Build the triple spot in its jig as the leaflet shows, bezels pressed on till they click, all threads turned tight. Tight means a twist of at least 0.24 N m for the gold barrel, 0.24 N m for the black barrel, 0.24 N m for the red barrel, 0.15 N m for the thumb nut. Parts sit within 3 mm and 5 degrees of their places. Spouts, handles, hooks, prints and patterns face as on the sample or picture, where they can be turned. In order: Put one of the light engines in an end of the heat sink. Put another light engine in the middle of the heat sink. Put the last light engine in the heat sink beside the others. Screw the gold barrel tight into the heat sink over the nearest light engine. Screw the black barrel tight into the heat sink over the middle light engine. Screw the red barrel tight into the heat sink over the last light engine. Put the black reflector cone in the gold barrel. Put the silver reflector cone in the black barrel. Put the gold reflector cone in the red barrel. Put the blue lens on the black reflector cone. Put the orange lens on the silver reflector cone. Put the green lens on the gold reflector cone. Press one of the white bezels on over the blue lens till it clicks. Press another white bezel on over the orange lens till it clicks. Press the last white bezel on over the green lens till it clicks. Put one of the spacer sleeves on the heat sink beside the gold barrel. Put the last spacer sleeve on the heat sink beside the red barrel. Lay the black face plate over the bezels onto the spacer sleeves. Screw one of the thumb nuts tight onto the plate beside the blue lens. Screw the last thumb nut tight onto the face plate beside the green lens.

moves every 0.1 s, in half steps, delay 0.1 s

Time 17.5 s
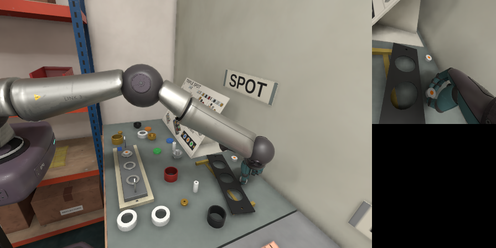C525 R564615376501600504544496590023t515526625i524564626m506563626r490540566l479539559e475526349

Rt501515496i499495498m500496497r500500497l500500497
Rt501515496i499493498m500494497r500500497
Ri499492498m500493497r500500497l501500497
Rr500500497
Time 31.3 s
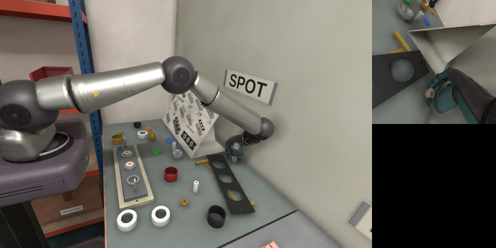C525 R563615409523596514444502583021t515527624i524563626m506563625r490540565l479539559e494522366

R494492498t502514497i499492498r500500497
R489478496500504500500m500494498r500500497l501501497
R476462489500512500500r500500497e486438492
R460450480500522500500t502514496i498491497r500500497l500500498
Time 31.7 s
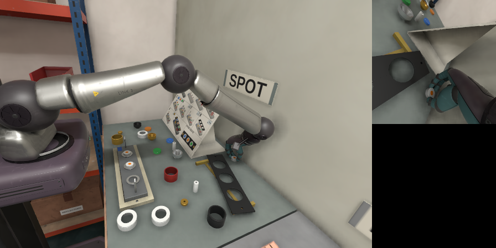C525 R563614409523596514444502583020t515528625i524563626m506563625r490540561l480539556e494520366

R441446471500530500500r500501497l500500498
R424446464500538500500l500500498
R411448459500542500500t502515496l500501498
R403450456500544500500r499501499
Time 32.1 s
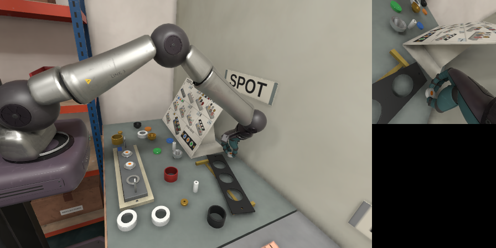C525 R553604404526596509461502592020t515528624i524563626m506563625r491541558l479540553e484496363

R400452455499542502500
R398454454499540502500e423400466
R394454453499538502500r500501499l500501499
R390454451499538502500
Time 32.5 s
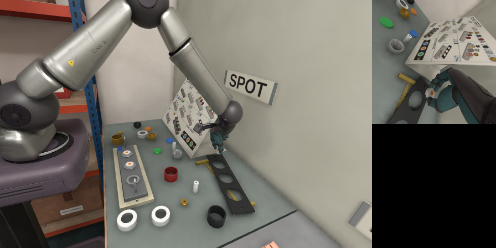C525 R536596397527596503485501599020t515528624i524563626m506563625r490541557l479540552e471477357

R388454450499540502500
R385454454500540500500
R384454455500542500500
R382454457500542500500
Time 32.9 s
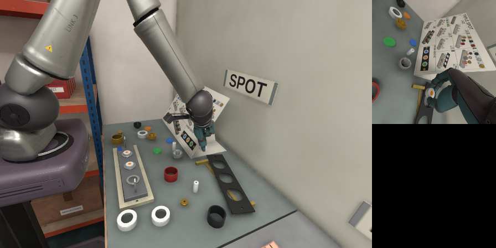C525 R517588388527596496509501600020t515528624i524563626m506563625r490542556l478541551e453463351

R387458459499540502500
R395460462499538502500
R413468469499532502500
R434476477499524502500
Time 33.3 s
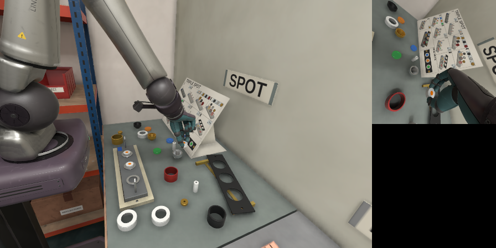C525 R499581381525596490532501595020t515528624i524563626m506563625r490542556l478541551e432455346

R457484483500514500500
hold
hold
hold
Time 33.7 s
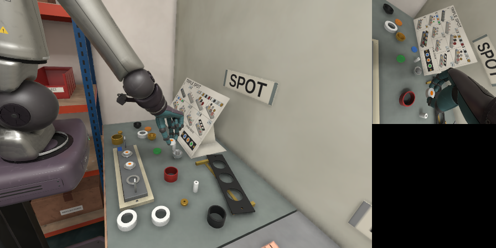C525 R491578379524596488540501592020t515528624i524563626m506563625r490542556l478541551e425454344

hold
R498500499
B498500500
B490501500
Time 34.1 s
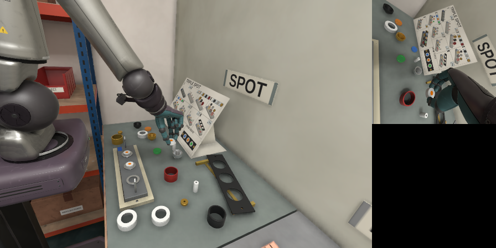C525 R491578379524596488540501592020t515528624i524563626m506563625r490542556l478541551e425454344

B475502499
R495498496500500500500 B460502499
R493496495 B451503499
B453503500
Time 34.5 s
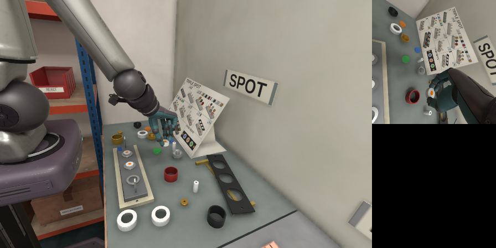C525 R481578375524596488540502592020t515528624i524563626m506563625r490542556l478541551e411454339

B465502499
B484501500
hold
hold
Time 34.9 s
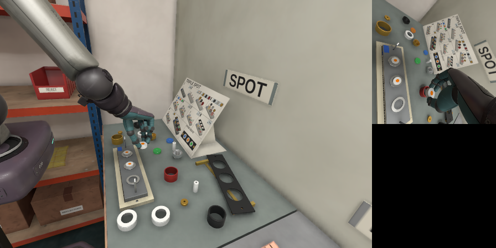C525 R469578370524596488540501591020t515528624i524563626m506563625r490542556l478541551e403454336

hold
hold
hold
hold
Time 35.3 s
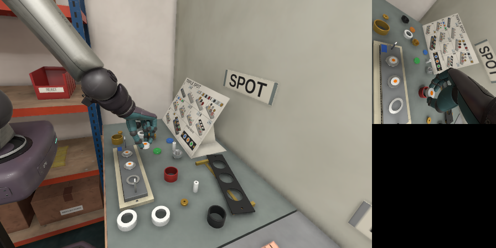C525 R470578371524596488540502591020t515528624i524563626m506563625r490542556l478541551e404454336

hold
R497496497500504500500
R492498493500508500500
R487516489500514500500
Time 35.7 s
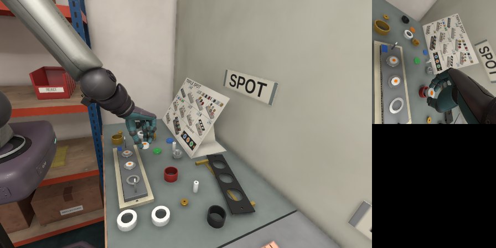C525 R470578371524596487541502591020t515528624i524563626m506563625r490542556l478541551e403454336

R480540484500518500500
R476566478500522500500e551514552
R471582474500526500500e570524580
R473588470500528500500e582536600
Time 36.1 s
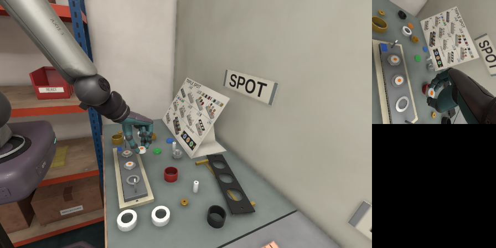C525 R466585368522596485551501586020t515528624i524563626m506563625r490542556l478541551e410455342

R474584468498528499500e586546599
R477572470499524497500e578548588
R481554478499518497500e560544568
R487534484e539532545
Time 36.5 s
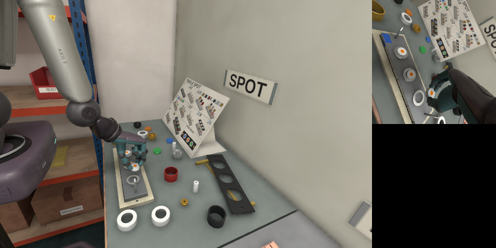C525 R462598364520596482562502578020t515528624i524563626m506563625r490542556l478541551e421461355

Re519516524
R495504496500502500500
hold
hold
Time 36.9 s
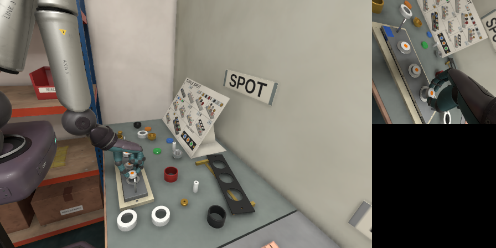C525 R461603362520596481566502575020t515528624i524563626m506563625r490542556l478541551e425465361

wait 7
R501500498
hold
hold
hold
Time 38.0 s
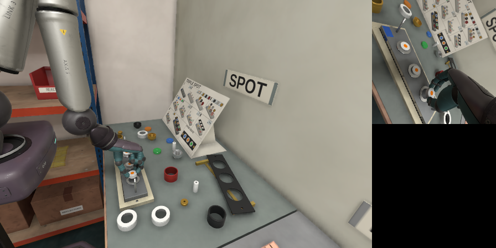C525 R461603362519596481566502575020t515528624i524563626m506563625r490542556l478541551e425465361

R501510498
R503522497
R503526497
R501522498
hold
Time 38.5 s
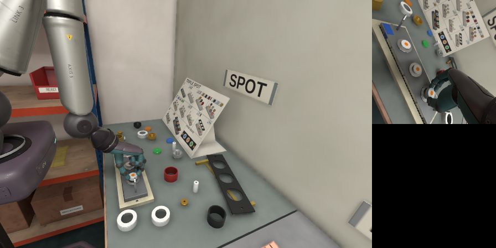C525 R462606362519596481566502575020t515528624i524563626m506563625r490542556l478541551e430469364

hold
R499502497
hold
hold
Rt501508498i500496499m500498499
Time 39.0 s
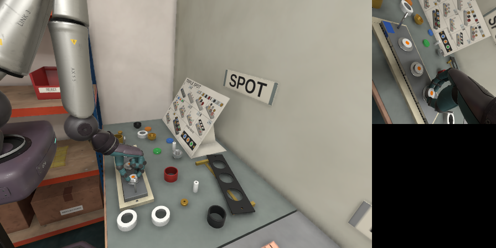C525 R462607362520596481566501575020t515528625i523563625m506562625r490542556l478541551e431470365

R499498497t500501500i500499500m500499500
R499496497t500498500i500502500m500502500
R498492499t500496500i500505500m500504500
R495482509502500501500t500493500i500509500m500510500r500499502l500499501
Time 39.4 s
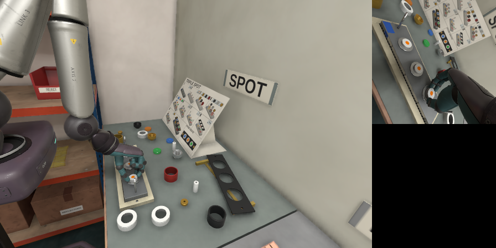C525 R461606362519596481566502575025t515525625i524565626m506565625r490542556l478541551e430469364

R489474524503500503500t500495500i500508500m500508500r500497503l500498505
R476472553505500504500t500498500i500504500r500499506l500499504
R466476579508500507500t500497500i500504500m500504500r500500504
R455482601510500508500t501488500i500512500m500513500r500499503l501500502
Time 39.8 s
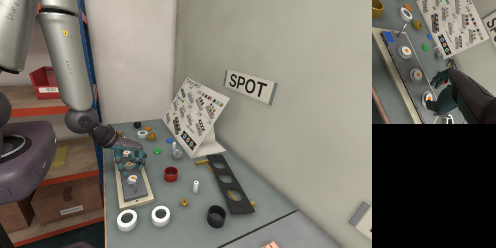C525 R458602370517597483566501575039t514520625i524573626m506573625r490540562l478540555e422464363

R451484610509500510500r500500502
R448488613509502510500r500500502l500500502
R446488614509502510500r500500502l500500502
R443492611510502508500r500500502
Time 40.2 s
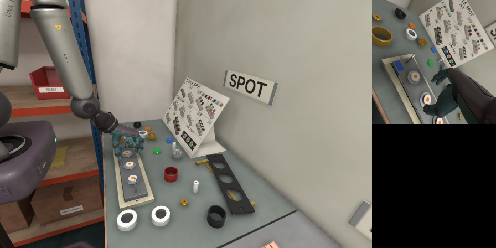C525 R450600389512599488567501575061t515509625i524584626m506585625r490540564l478540557e411462366

R441492610510500508500l500500502
R438498607510500508500
R436500606509498510500r500500501
R433506603509498510500
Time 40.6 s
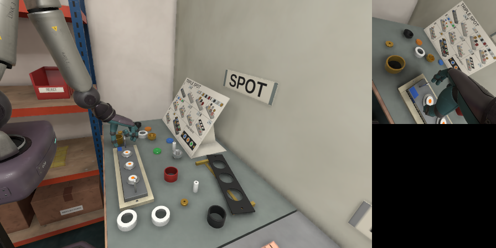C525 R439600408507600493567501574062t515508625i524584626m506585625r490540566l478540559e402463372

R432510600509498510500
R435514593510498508500
R441514582508498507500
R452512563507500505500
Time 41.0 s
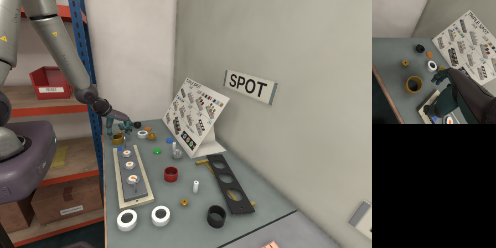C525 R428602425502600498566500575062t515508625i524584626m506585625r490540566l478540559e395467379

R466510545505500504500
R480506524
hold
hold
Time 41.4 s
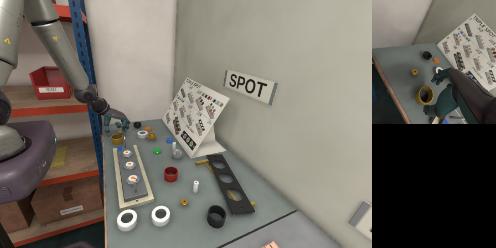C525 R423604431500600500566500575062t515508625i524584626m506585625r490540566l478540559e392469383

hold
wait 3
R499512497
R497526497
R497540497
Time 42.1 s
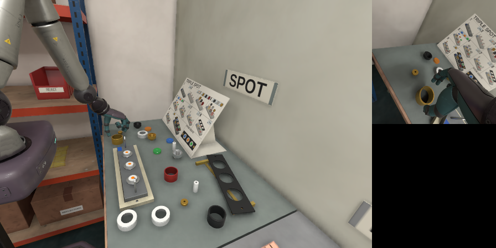C525 R423605431500600500566500575062t515508625i524584626m506585625r490540566l478540559e393470384

R499540497t500504500i500496500m500495500
R499530497
R501518498t500504500i500495500m500495500
Rt499504500i500495500m500495500
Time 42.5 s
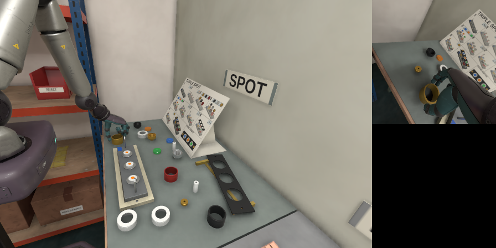C525 R423611431500600500566500575054t516512625i524580626m506580625r490540566l478540559e396474389

Rt499504500i500495500m500495500
Rt500504500i500494500m500495500
Rt500501500i500499500m500499500
Rt501509499i499496499m500497499r500501499l501500499
R500496496t501518497i499493498m500493498r500500497l501500497
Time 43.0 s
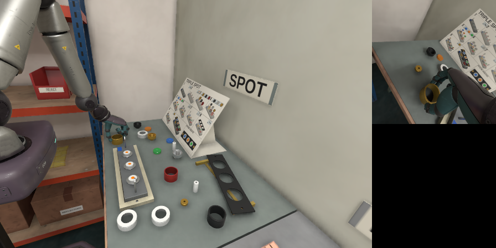C525 R423611431500600500566500575049t515513625i524576626m506576626r490540566l478540559e396475389

R501476492t502523496i499490498m500490497
R503448482500498500500r500500497l501500497
R511418461500494500500t501522496i499487498m500488497r500500497
R517400438500492500500r500500497l500500498
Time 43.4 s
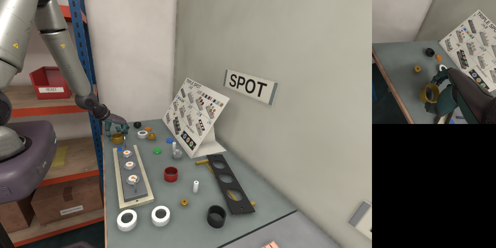C525 R423607430500600500565500576046t515516624i524576625m506576625r490540562l479540556e395469382

R528398416500490500500r500500497l500500498
R533406403500488500500
R540426395500488500500t502523495m500489497r500501497l500501498
R547446394500490500500
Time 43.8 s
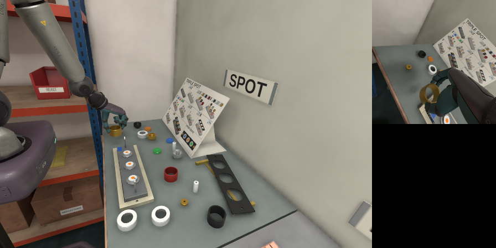C525 R427592419500600500561500579045t515515625i524575625m506575625r491540559l479540554e396459364

R554478405500490500500e530482415
R556506421500490500500r499501499l500501499
R556538442500490500500
R556560459500490500500
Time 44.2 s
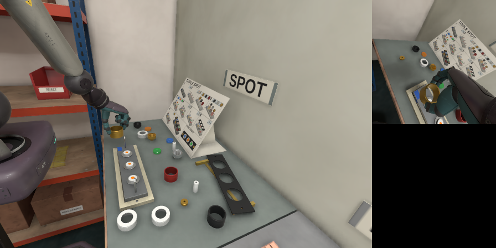C525 R437586401500600501556500583045t515515624i524575625m506575625r490541557l478541552e404455347

R547564477500492500500r500501499l500500499
R535554492500494500500
R520534499
R509516499500498500500
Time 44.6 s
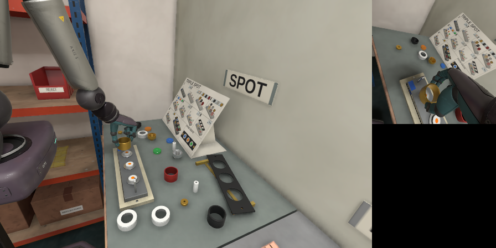C525 R445597397500600500552500585045t515515624i524575625m506575625r490542556l478541551e418461356

hold
R499498497
hold
hold
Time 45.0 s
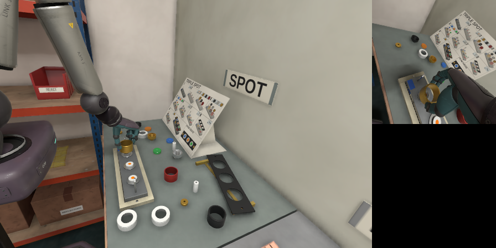C525 R445598398500600500551500586045t515515624i524575625m506575625r490542556l478541551e419461356

hold
R499508497
R501518498
R500526500
R500526500
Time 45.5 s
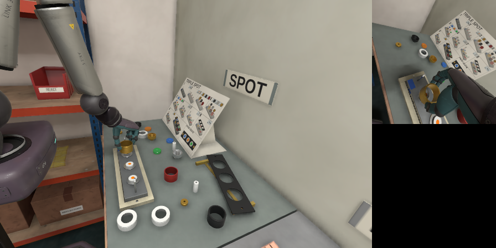C525 R446600398500600500551500586045t515515624i524575625m506575625r490542556l478541551e421463359

R498520499
R499514497
R499508497
hold
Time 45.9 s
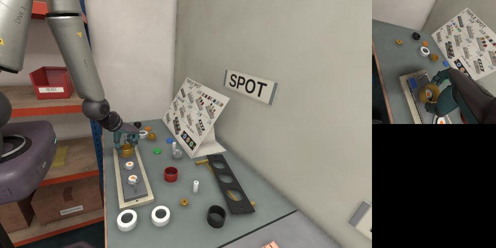C525 R445603398500600500551500586045t515515624i524575625m506575625r490542556l478541551e424465362

hold
hold
R501502498500532500500
R501502498500562500500
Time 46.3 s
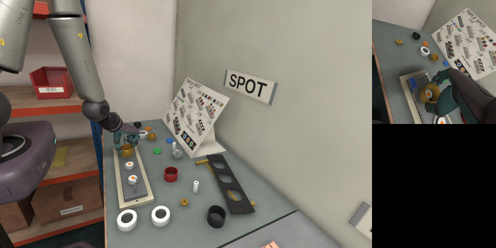C525 R446603398500600501554500584045t515515624i524575625m506575625r490542556l478541551e423465363

R499502497500586500500
R497502497498588499500
R499502497498586499500
R497502497498574499500
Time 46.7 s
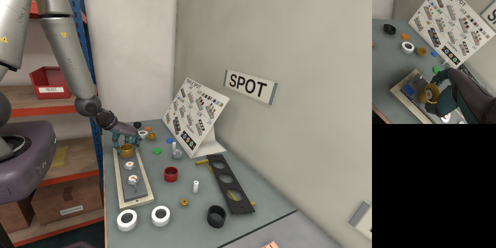C525 R446603398500600500588500548045t515515624i524575625m506575625r490542556l478541551e408466374

R497502497500564500500
R497502497500556500500t504523496i498489498r500501500e403522546
R499502497500552500500t503520497i498490499m500491498
R498500499500538500500t501508499i499496499m500496499
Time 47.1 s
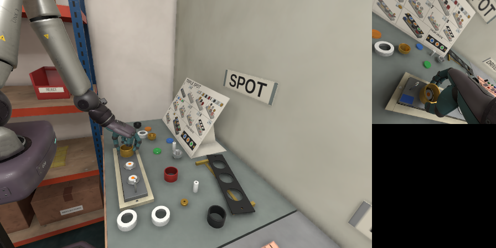C525 R446603398500600500599500515046t516515624i524575625m506575625r490543556l478541551e392469382

Rt499499500i501500500m500501500r500499500
R498498499t499497500i500502500m500503500
Rt500496500i500504500m500504500
R503498497t500491500i499511500m500511500r500499503l500500502
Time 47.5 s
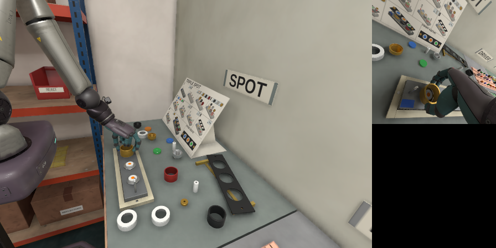C525 R446603398500600500600500506052t514512624i524578625m506578625r490542556l478541551e387470384

R509498499t500494500m500508500r500499504l500499503
R519498518500494500500t500497500i500505500m500505500r499501505l501498506
R527500540500488500500t501501500i500501500r500499505l500499504
R538500551500480500500r500499505l500500503
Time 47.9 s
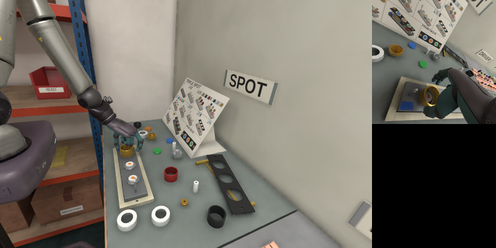C525 R448603401500600500600500509067t514505624i524587626m506586625r490541562l478540556e388471385

R551500545500478500500l500500502
R560500523500476500500t501505500r500500502
R565500499501476498500t499507500l501500501
R554500471501476498500t496507500r500500501l501500501
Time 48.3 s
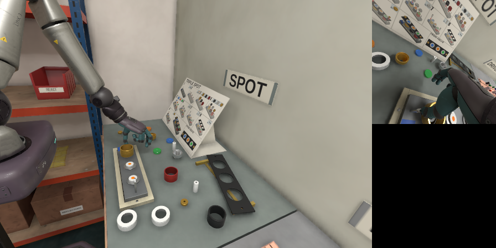C525 R457604407500600499598500522067t521505624i524587626m506586625r490540565l478540558e398471385

R536498450503476499500t493506500
R506500440502474501500t490502500
R480500441502474501500t491497500l500499501
R454500457502474501500t494494500
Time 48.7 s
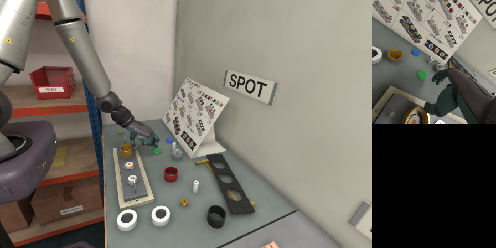C525 R461604398500600500594500535057t513515624i524587626m506586625r490540566l479539559e414468375

R437500474500474500500t497492500
R431500501500474500500t501492500
R433500524500476500500t503493500
R448498546502476501500t504496500
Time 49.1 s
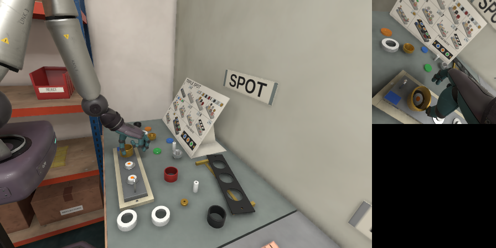C525 R451604397500600500587500549066t509506624i524587626m506586625r490540566l479539560e414466371

R466498562502476501500t506498500
R493498568500476500500t507501501
R518500565500476500500t506503501
R542500546500476500500t504505501
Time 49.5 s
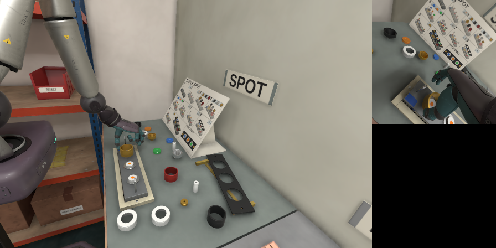C525 R447604408500600500579500561072t516500624i524587626m506586625r490540566l479539560e413467374

R556500526502476501500t502508501
R561500498502478501500t498509500
R554500471500478500500t495507500
R536500450501476498500t491503500
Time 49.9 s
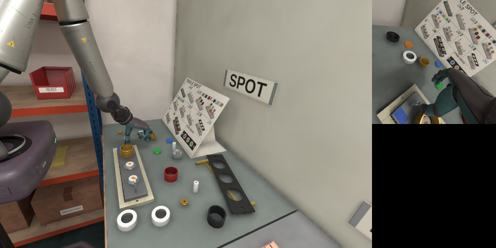C525 R456604411500600500571500571060t523512625i524587626m506586625r490540566l479539560e423468369

R512502436500474500500t491498500
R481502437502474501500t492495499
R455502444502476501500t496492499
R436502465500476500500t499491500
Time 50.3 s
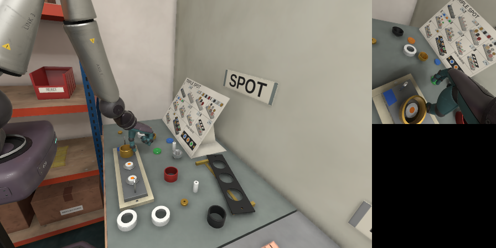C525 R456604401500600500559500580059t510513624i524587626m506586625r490540566l479539560e431467359

R428500485500476500500t502491500
R439500492500482500500t504494500
R458500486t506497500
R479500483t505500501
